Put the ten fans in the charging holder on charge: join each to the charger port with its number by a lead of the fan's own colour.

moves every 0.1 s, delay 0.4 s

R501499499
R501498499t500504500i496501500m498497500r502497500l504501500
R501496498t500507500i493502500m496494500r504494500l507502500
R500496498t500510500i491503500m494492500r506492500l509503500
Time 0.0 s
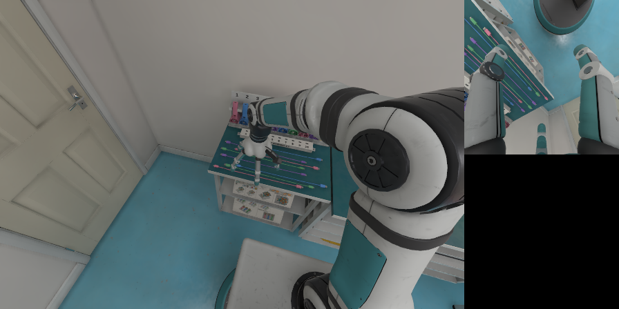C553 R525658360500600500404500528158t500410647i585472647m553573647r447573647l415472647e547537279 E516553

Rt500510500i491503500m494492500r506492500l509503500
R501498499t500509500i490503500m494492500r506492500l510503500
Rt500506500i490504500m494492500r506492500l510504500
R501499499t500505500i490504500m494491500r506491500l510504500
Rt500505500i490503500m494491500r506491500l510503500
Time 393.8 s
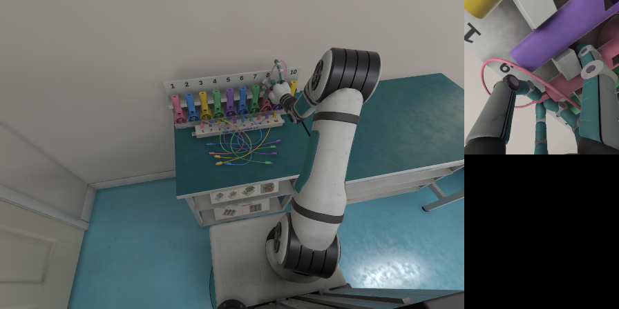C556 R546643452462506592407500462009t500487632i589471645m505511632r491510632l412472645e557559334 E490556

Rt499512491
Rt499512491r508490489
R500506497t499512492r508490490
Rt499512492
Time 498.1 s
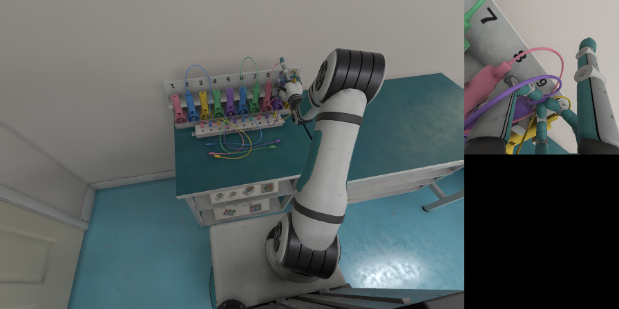C556 R565641455486500599599499514009t500488632i595469643m506512633r493510632l399467640e559559333 E490556

R498502498501500498500
R498503498501500497500
hold
hold
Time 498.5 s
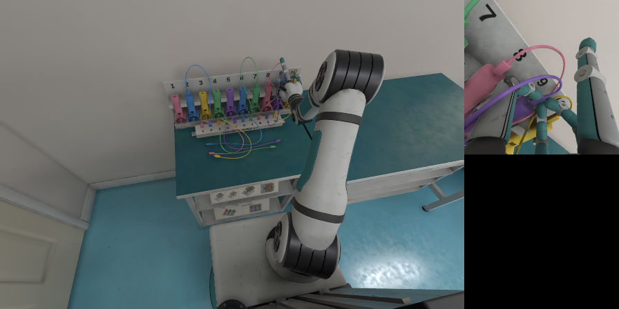C556 R565642456486500599599500514009t500488632i595469643m506512633r493510632l400467640e559560334 E490556

hold
R500503498t500513490m494488491r506490491l500501500
R500505498t500513489m493488490r506489491
hold
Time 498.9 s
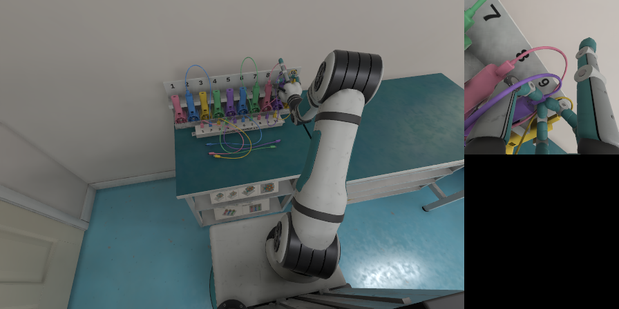C556 R564642456486500599599497514009t500488632i595469643m507512633r494511632l401467640e559560334 E490556

R500506498
Rt500514489
hold
R501507499
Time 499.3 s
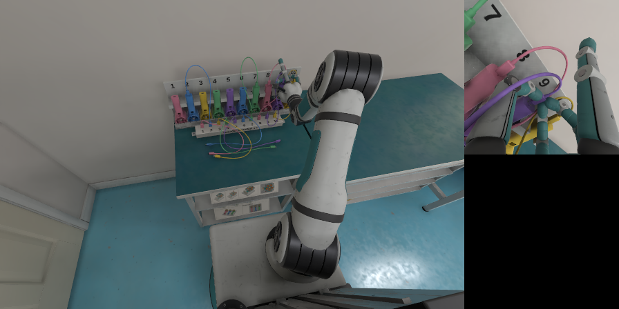C556 R564642456485500599599497514009t500488632i595469643m507511633r494511632l402467641e559560335 E490556

hold
hold
hold
hold
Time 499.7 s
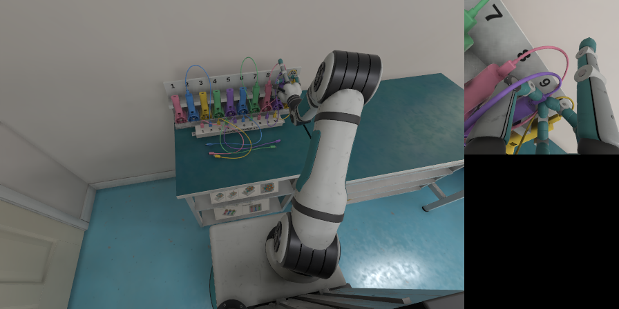C556 R564642456486500599599497514009t500488632i595469643m508511633r495511632l402467641e559561335 E490556

hold
hold
hold
R501507498
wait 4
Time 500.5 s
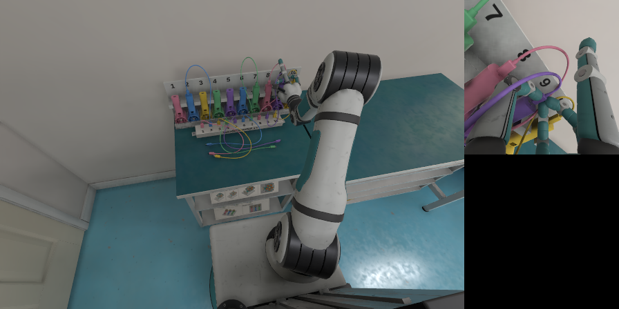C556 R564642456485500599599497514009t500488632i595469643m508511633r496511632l403467642e559561335 E490556

R500507499
R499506499
R499506499
R499506499
R499506499
R499507499
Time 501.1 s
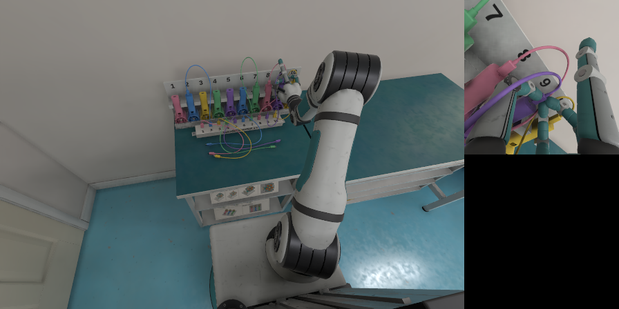C556 R564642456486499599599497514009t500488632i595469643m508511633r496511632l403467642e559561335 E490556

hold
hold
hold
hold
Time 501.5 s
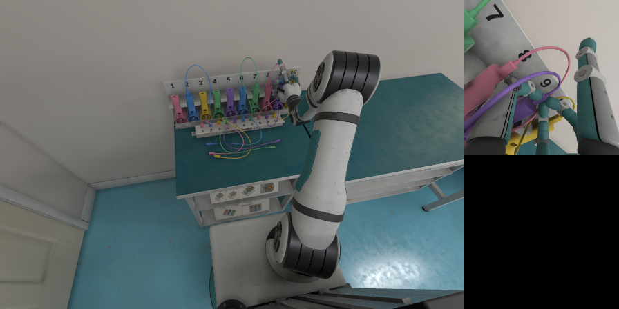C556 R564643456486500599599497514009t500488632i595469643m509511633r496511632l403468642e559561335 E490556

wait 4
R500508498
hold
hold
hold
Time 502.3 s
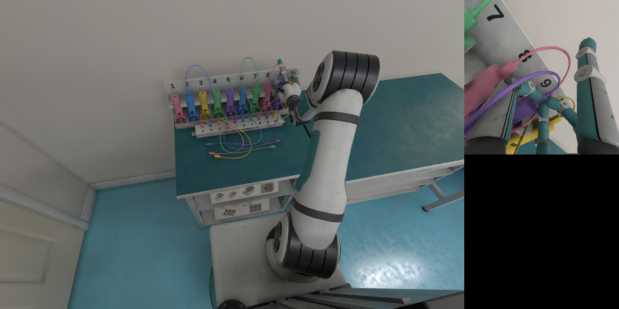C556 R564643456486499599599496514009t500488632i595469643m509511633r496512632l403468642e559561336 E490556

R500509498
R499510498
R499511497
hold
R499511498
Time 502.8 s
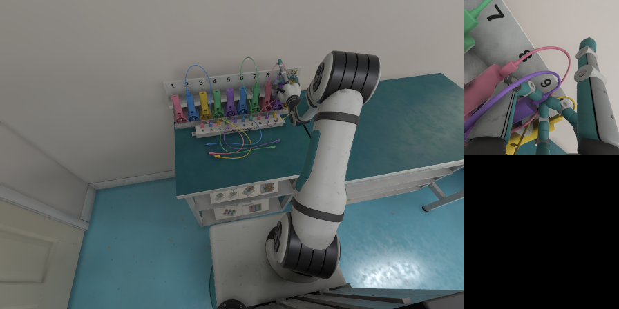C556 R564643456486499599599496514009t500488632i595469643m509511633r497512632l403468642e559561336 E490556

R499512498
hold
R499511499
R500511500
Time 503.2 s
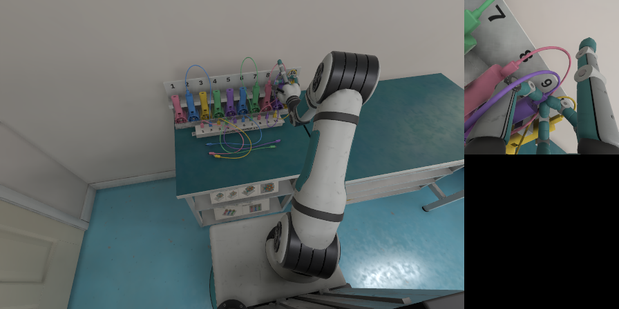C556 R563643456486499599599496514009t500488633i595469643m510511633r497512632l403468642e559561336 E490556

R501511500
R502511499
hold
R501511498
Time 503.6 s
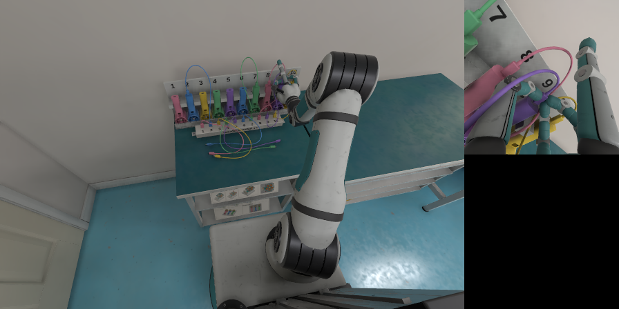C556 R563643456486499599599496514010t500488633i595469643m511510633r498512632l403468642e559561336 E490556

hold
R501512498
hold
hold
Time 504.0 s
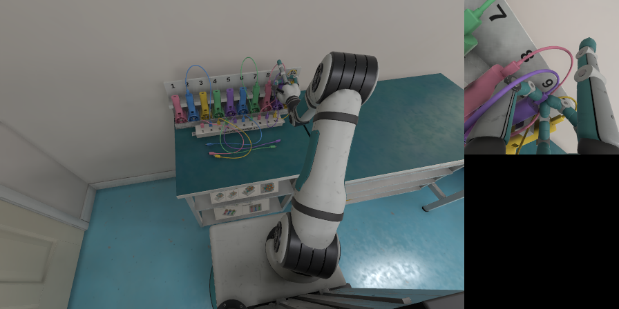C556 R563643456486499599599496514010t500488633i595469643m511510633r498512632l403468642e559562337 E490556

R501505497
R502500497i505499497m488489489r502488491l496499497
R502499498t500510492m491493492r500491494l493498495
R501499498t500501497i510497493m497499497r497499498l492498495
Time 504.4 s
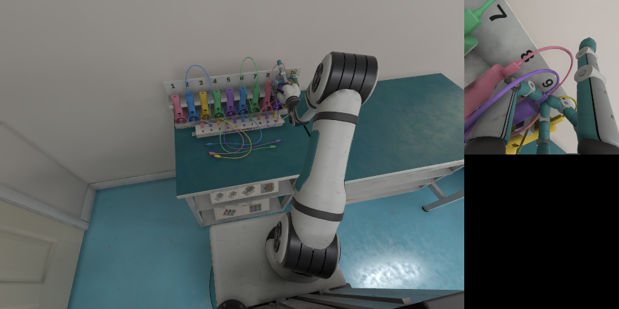C556 R563643456486499599599496514010t500488633i595469643m511510633r498512632l403468642e559562337 E490556

R501499498t500495499i512496491m501503499r494503500l488496490
R500499499t500494500m501504500r494504501l492497493
R500498499499498502500m501504500r493503501l492497493
R500497499498496504500i504499497r494502501l494498495
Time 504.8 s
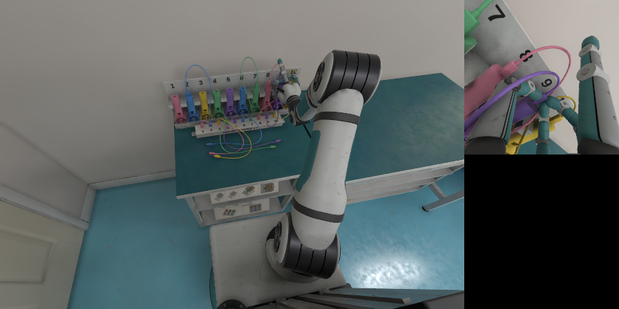C556 R563643455486500599599497514009t500488633i598468641m509511633r497512632l401468641e559560335 E490556

Ri504499496m501501500r495501501
R500499499500498501500t500501500i504499496r500500501
R500499499500499500500
Rr502499500
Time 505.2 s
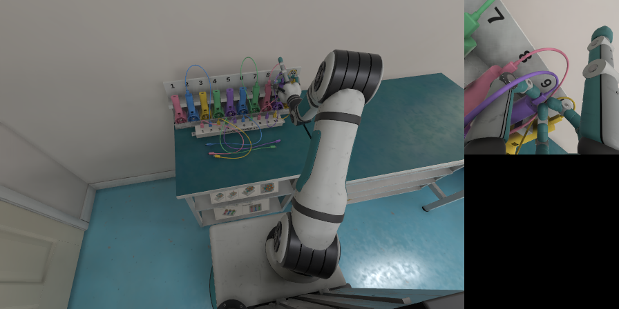C556 R563642455484501599599499516019t500482633i608465634m510514632r490515632l390464632e559560334 E490556

hold
hold
R500500501
R500500502
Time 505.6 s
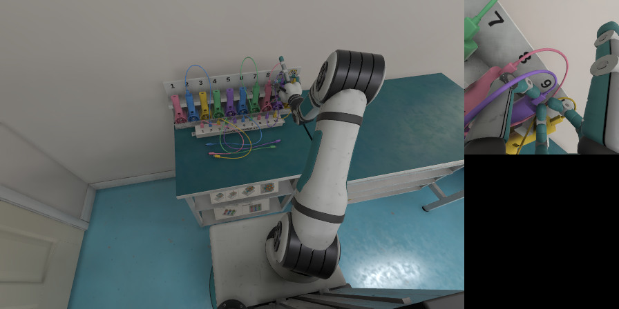C556 R563642455481502598598500519020t500482633i612464630m511515632r489515633l387463629e560560334 E490556

R499499502
Rt500502500m499499500r501498500
R500499499t500505500m497496500r503496500
Rt500505500r503496500
Rt500503500m497496500r503496500
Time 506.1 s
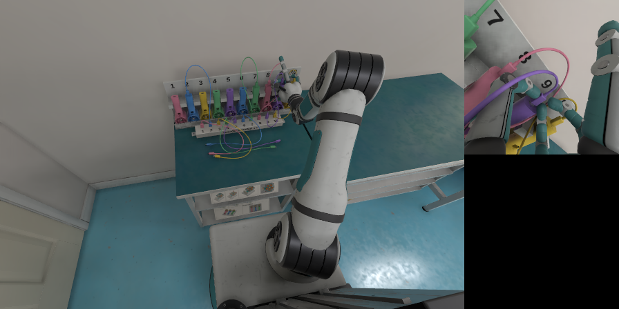C556 R563643456481502598598500519020t500482633i612464629m511515632r490514633l387463629e560560334 E490556

Rt500499499r500500499
Rt500507495i498500502m497496496r504495495l501501501
Rt500513491i495501504m494492493r506491492l504501504
Rt500516488i494502505m493490490r508488490l507502506
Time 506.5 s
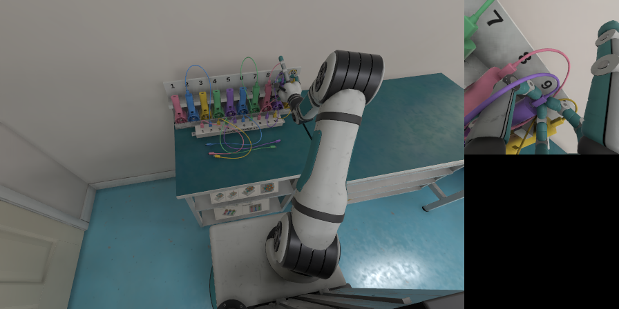C556 R563642456481502598598500519013t500486634i612464629m509512633r491512634l387463629e560560334 E490556

Ri494502505
Ri494502505l506502505
Ri494502505l506502505
Ri494502504l506502505
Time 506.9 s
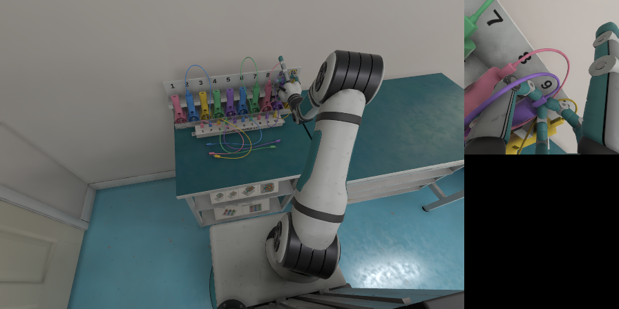C556 R563642456481502598598500519010t500488632i609464632m507511632r493512632l390464631e560560334 E490556

Ri494502504l505502504
Ri494502504
Ri493502504
hold
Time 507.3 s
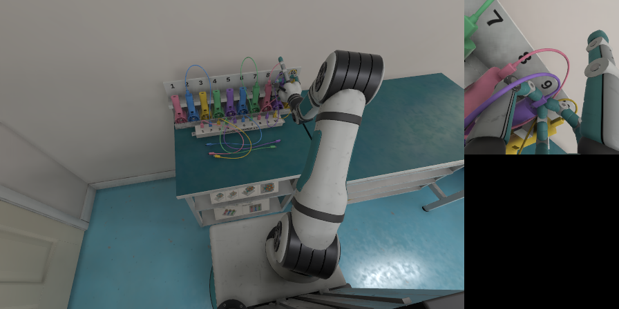C556 R563642456481502598598500519009t500488632i602467638m507511631r493511632l397466637e560560334 E490556

hold
R501500499i496501502
R501503499
R501506499
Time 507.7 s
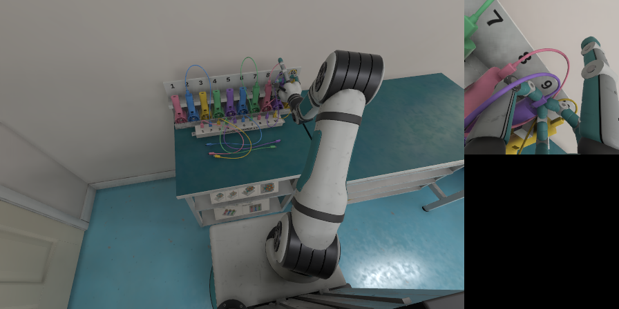C556 R563642456481502598598500519009t500488632i595469642m507511631r493511632l401468640e560560334 E490556

R501507498
R501507498
R502508499
R502508499
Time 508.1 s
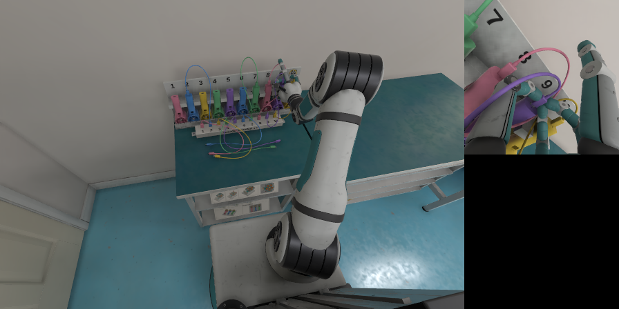C556 R563643456481501598598500519009t500488632i591470644m507510631r494511632l401468641e560561335 E490556

R502508498
R502508498
R502508498
R502508498
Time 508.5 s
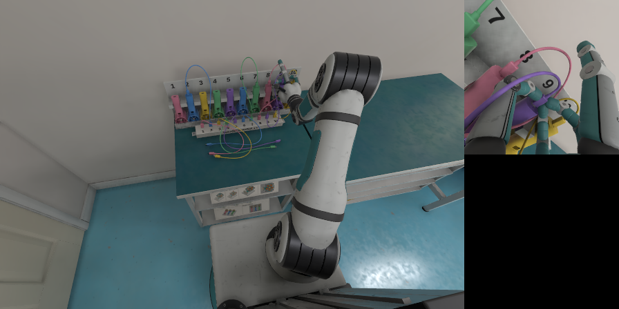C556 R563644457481501598598500519008t500487632i590470645m508510631r495511631l401468641e560562336 E490556

R502509498
hold
hold
R502509498
hold
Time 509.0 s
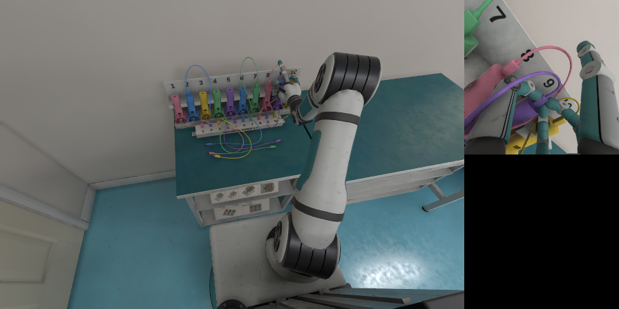C556 R563644457481501598598500519008t500487633i590470645m508510631r496511631l401468641e560562336 E490556

hold
R502504498
R502499498i499501500r504490492
R502498498t500508492i505499497m495495495r501494494l496499497
R502498498t500497498i513496492m502503500r495502499l492497494
Rt500489501i521493486m506509502r491508501
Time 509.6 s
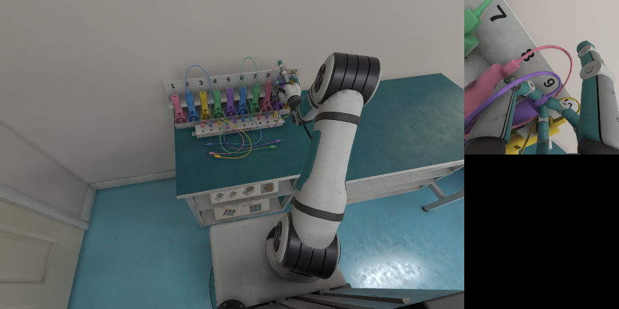C556 R564644457481501598598500519008t500487633i590470645m509510631r496511631l401468641e560562336 E490556

R502498498t500488501i516495489m507510502r491509501l488496490
R501498497i511496491r491509502
R501496496t500497500r493506502
R501491492r498502501
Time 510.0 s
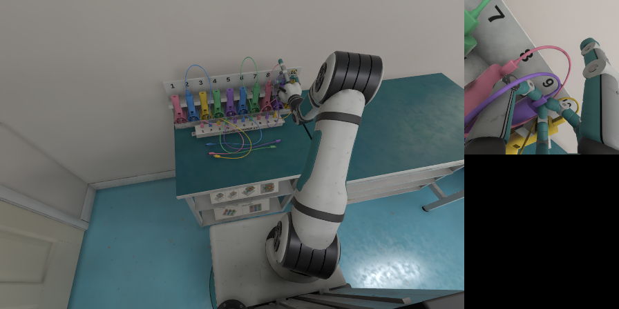C556 R564644456481502598598500519012t500485632i598468640m508511630r494512631l397467638e560561335 E490556

R502486486m500500501r501500500
R504480479m500499500r502498500
R505473474
R506466470r501499500
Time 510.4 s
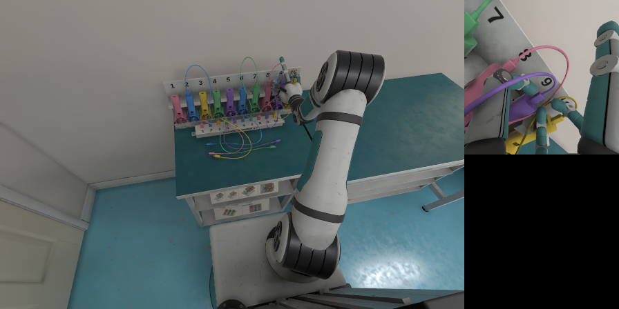C556 R564643455481502598598500519035t500475633i612463630m514520632r484521633l388464630e560560334 E490556

R506462468
R506464469
R505471473
R503483485t500501500
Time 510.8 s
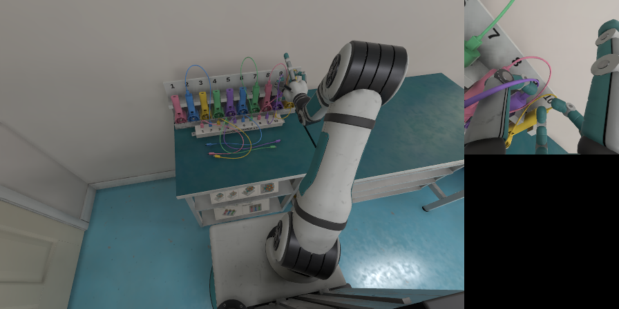C556 R566633445481502598598500519033t500475633i612463629m515520633r485520633l388463630e560552326 E490556

R501494495
hold
hold
hold
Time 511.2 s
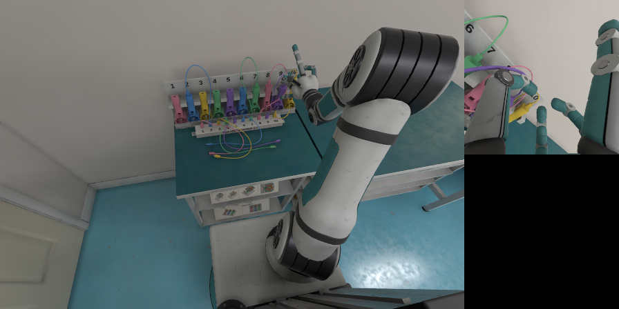C556 R568619433481502598598500519033t500475633i613463629m515519633r486520633l388463630e558541311 E490556

Rt500499500
R500499499
hold
hold
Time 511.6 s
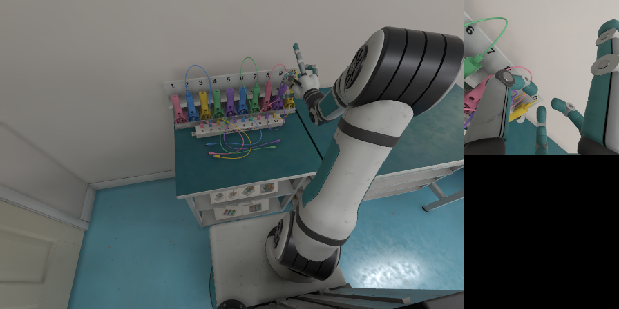C556 R568619433481502598598500519032t500476633i613463629m515519633r486520633l388463630e557540309 E490556

hold
hold
hold
R506500502
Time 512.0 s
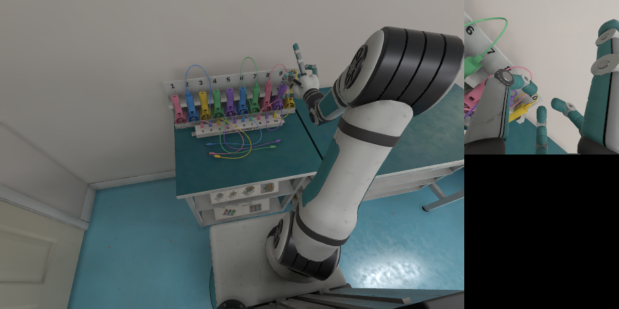C556 R568619433481502598598500519033t500475633i613463629m515519633r486520633l388463630e557540309 E490556

R512501507
R514503512
R513504517
R509504519
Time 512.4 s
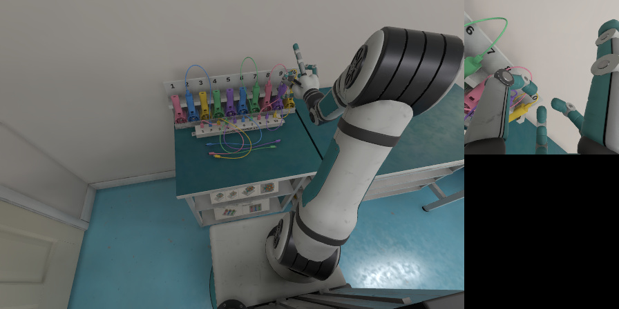C556 R568619433481502598598500519033t500475633i613463629m515519633r486520633l388463630e557540309 E490556

R504503519
R500501516
R498500512
R498499509
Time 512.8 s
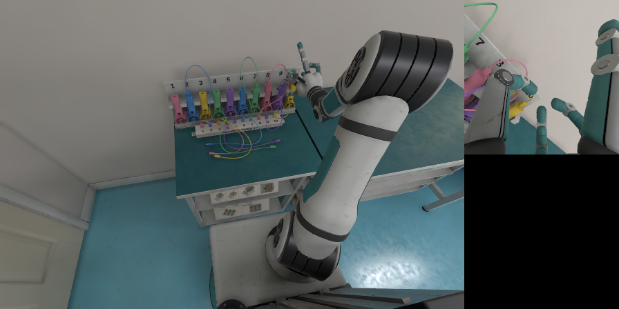C556 R574620440481502598598500519033t500475633i613463629m515519633r486520633l388463630e560543314 E490556

R498499508
R499499507
R499499506
R499499506
